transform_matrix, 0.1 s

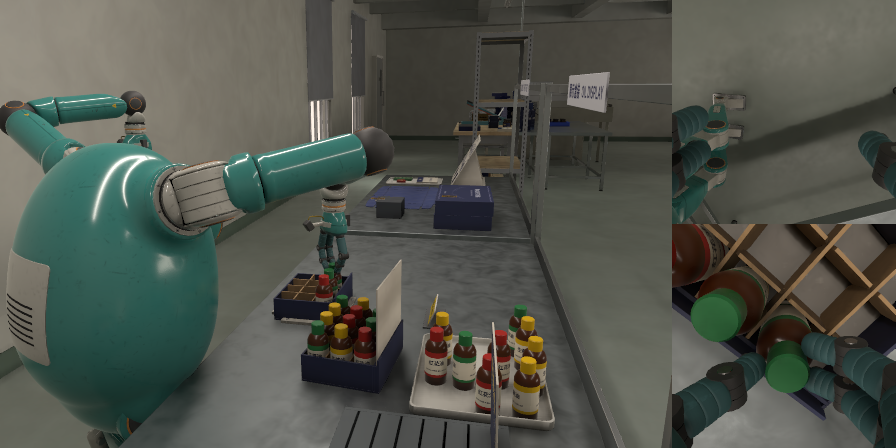R 474 -124 110, 0 2 -100, 30 96 2, 21, tips 0 -19 145, 12 19 147, -12 19 146. L 296 483 287, -1 0 -100, 100 9 -1, 90, tips 0 54 146, 12 -53 147, -12 -53 147. Base. Camera -538 -1036 558, 72 65 -24, 66 -75 -2
right matrix: -0.955 0.296 -0.004 0.474 0.295 0.955 0.020 -0.124 0.010 0.018 -1.000 0.110; gripper: 0.021; thumb: 0.000 -0.019 0.145; index: 0.012 0.019 0.147; middle: -0.012 0.019 0.146
left matrix: -0.091 0.996 -0.005 0.296 0.996 0.091 -0.001 0.483 0.000 -0.005 -1.000 0.287; gripper: 0.090; thumb: 0.000 0.054 0.146; index: 0.012 -0.053 0.147; middle: -0.012 -0.053 0.147
base: 0.000 0.000 0.000

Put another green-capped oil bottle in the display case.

right matrix: -0.955 0.296 -0.003 0.474 0.295 0.955 0.020 -0.124 0.009 0.018 -1.000 0.110; gripper: 0.033; thumb: 0.000 -0.026 0.145; index: 0.012 0.026 0.147; middle: -0.012 0.025 0.146
